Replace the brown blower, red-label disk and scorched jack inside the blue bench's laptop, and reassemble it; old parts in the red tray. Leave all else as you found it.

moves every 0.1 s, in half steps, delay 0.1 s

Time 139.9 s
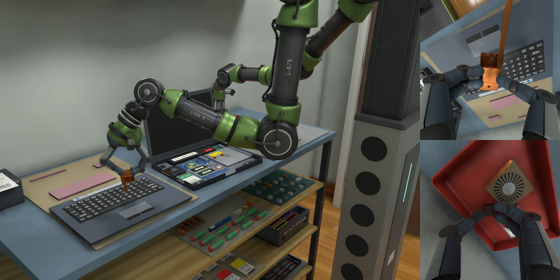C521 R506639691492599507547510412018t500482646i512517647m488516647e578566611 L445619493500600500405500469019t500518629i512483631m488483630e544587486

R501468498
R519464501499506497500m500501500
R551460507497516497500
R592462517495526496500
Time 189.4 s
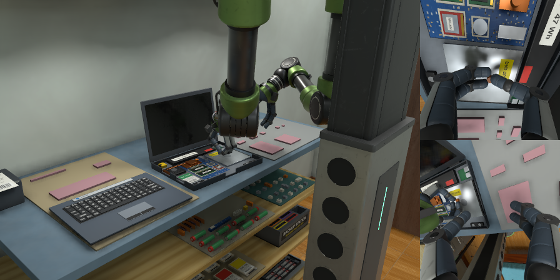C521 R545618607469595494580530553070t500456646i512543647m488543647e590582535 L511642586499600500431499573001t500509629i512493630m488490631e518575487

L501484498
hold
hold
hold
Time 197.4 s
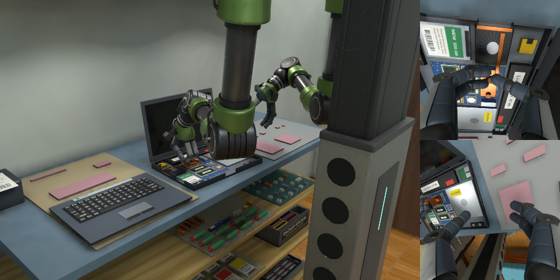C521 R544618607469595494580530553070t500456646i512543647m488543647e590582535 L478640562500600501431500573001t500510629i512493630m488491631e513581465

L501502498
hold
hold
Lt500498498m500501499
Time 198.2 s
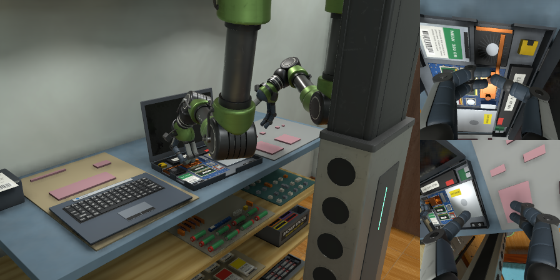C521 R544618607469595494580530553070t500456646i512543647m488543647e590582535 L478641562500600500431500573001t500509628i512493630m488490631e513581465

hold
L501504496
L498504499
L498504499
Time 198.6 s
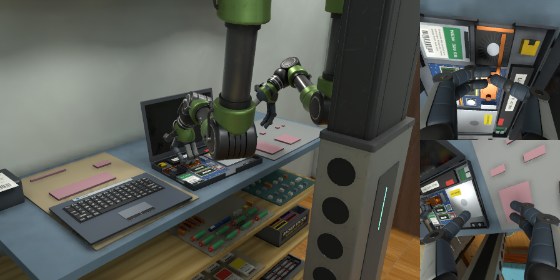C521 R544618607469595494580530553070t500456646i512543647m488543647e590582535 L478642561500600500431500573000t500509628i512493630m488490631e513581465

hold
L503500497
hold
L504500495
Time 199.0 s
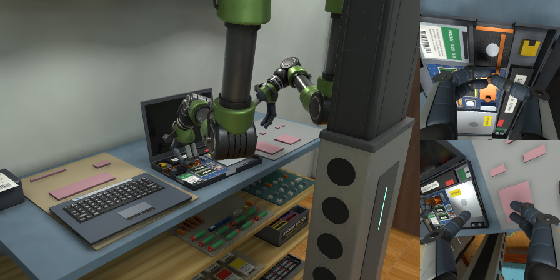C521 R544618607469595494580530553070t500456646i512543647m488543647e590582535 L478642562500600500431500573000t500509628i512493630m488490631e513581465

L501500496
L499500497
L497500501
hold
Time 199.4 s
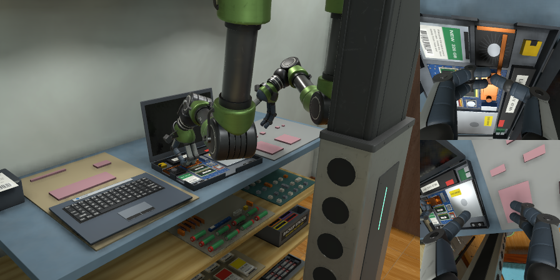C521 R544618607469595494580530553070t500456646i512543647m488543647e590582535 L478642561500600500431500573000t500509628i512493630m488490631e513581465

hold
L501500496
hold
L504500495
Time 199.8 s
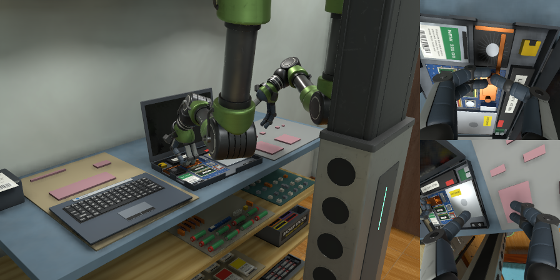C521 R544618607469595494580530553070t500456646i512543647m488543647e590582535 L478643562500600500431500573000t500509628i512493630m488490631e513581465

hold
L501500498
L498500499
Lt500499500m500503499
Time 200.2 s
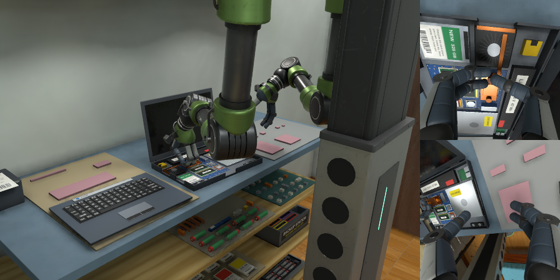C521 R544618607469595494580530553070t500456646i512543647m488543647e590582535 L478643561500600500431500573000t500509628i512493630m488490631e513581465

hold
L501500498
hold
hold
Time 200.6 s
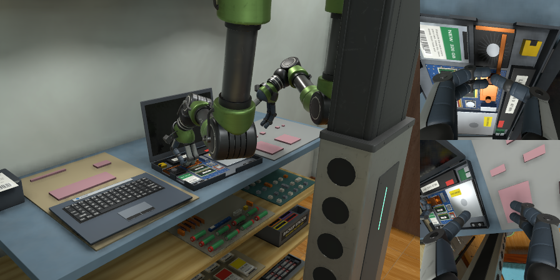C521 R545618607469595494580530553070t500456646i512543647m488543647e590582535 L478643562500600500431500573000t500509629i512493630m488491631e513581465

hold
L501500498
L501502498t500499500m500502499
Lm500501500
Lt500501500i500499500m500499500
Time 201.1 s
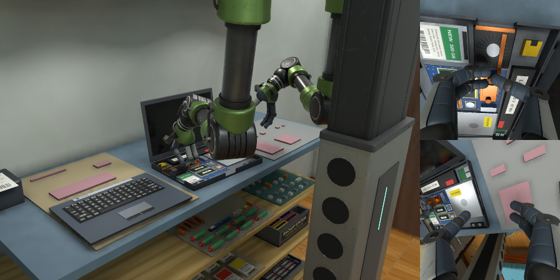C521 R544618607469595494580530553070t500456646i512543647m488543647e590582535 L478643562500600500431500573000t500509629i512493630m488491631e513581465

Lt500503500i500497500m500498500
Lt500504500i500496500m500496500
Lt500504500i500495500m500496500
Li500496501
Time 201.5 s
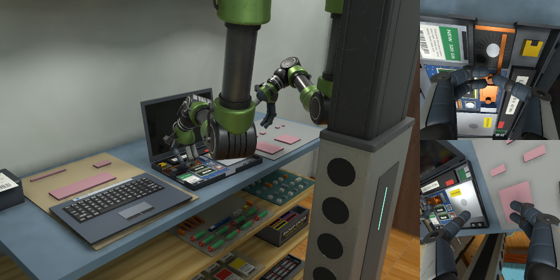C521 R544618607469595494580530553070t500456646i512543647m488543647e590582535 L478643562500600500431500573006t500512629i512490630m488488631e513581465

Li500497501m500498500
Lt500501501
L501496498
L501494498
L501490498
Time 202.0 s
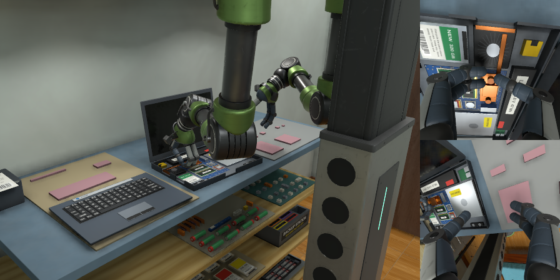C521 R544618607469595494580530553070t500456646i512543647m488543647e590582535 L478643562500600500431500573011t500515629i512487630m488486631e513581465

L503486499
L512486503
L519488505
L522494500
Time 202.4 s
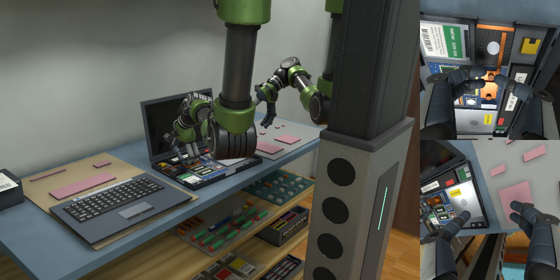C521 R544618607469595494580530553070t500456646i512543647m488543647e590582535 L479641562500600500431500573011t500515630i512487630m488486631e513581465

L517498489
L511504487
L504508489
L501512496500500500500
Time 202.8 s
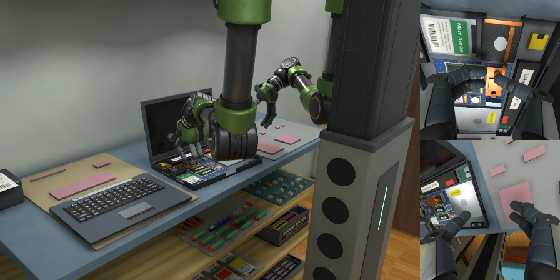C521 R545618607469595494580530553070t500456646i512543647m488543647e590582535 L482641561500600500431500573011t500515630i512487630m488486631e514581464

L499516497
L498516499
L499520497
L500522496t500503502
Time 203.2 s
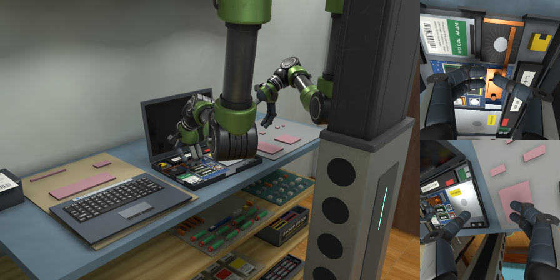C521 R545618607469595494580530553070t500456646i512543647m488543647e590582535 L481643561500600501431499573009t500513628i512487630m488486631e514581464

L500526494
L501528492t500506505
L501530492t500507506
Lt500509508
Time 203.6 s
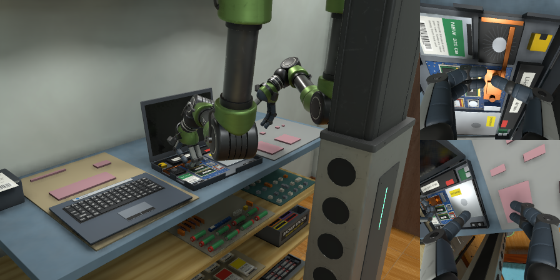C521 R545618607468595494580530553070t500456646i512543647m488543647e590582535 L481644562499600501431498573007t500510625i512487630m488486631e513581465

Lt500510509
Lt500512510
Lt500513511
Lt500514512
Lt500515512
